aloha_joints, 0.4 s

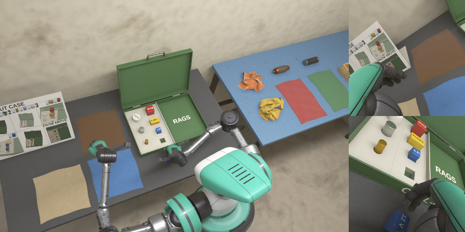R joints 99 18 -102 119 -125 100 -57, 401 15 46, -1 0 -100, 93 -36 -1, 42, tips 15 19 124, 24 76 125, 6 76 125, -10 40 66, -21 39 59. L joints 99 82 -62 110 83 -85 28, 481 363 284, 0 -1 -100, -100 0 0, 96, tips 15 12 123, 21 -106 124, 4 -106 125, -13 -107 122, -28 -104 102. Torso joints 239. Base. Camera -151 549 1637, 41 -37 -83, -53 -84 12
[1.734, 1.425, -1.088, 1.925, 1.455, -1.479, 0.490, 1.00, 0.015, 0.012, 0.123, 0.021, -0.106, 0.124, 0.004, -0.106, 0.125, -0.013, -0.107, 0.122, -0.028, -0.104, 0.102, 1.720, 0.308, -1.783, 2.074, -2.187, 1.741, -0.993, 0.43, 0.015, 0.019, 0.124, 0.024, 0.076, 0.125, 0.006, 0.076, 0.125, -0.010, 0.040, 0.066, -0.021, 0.039, 0.059, 0.239, 0.000, 0.000, 0.000]

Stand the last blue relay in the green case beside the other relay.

[1.734, 1.424, -1.088, 1.925, 1.455, -1.479, 0.491, 1.00, 0.015, 0.012, 0.123, 0.021, -0.106, 0.124, 0.004, -0.106, 0.125, -0.013, -0.107, 0.122, -0.028, -0.104, 0.102, 1.708, 0.301, -1.799, 2.065, -2.205, 1.731, -0.982, 0.44, 0.015, 0.018, 0.124, 0.024, 0.076, 0.125, 0.006, 0.076, 0.125, -0.010, 0.040, 0.066, -0.021, 0.040, 0.059, 0.239, 0.000, 0.000, 0.000]
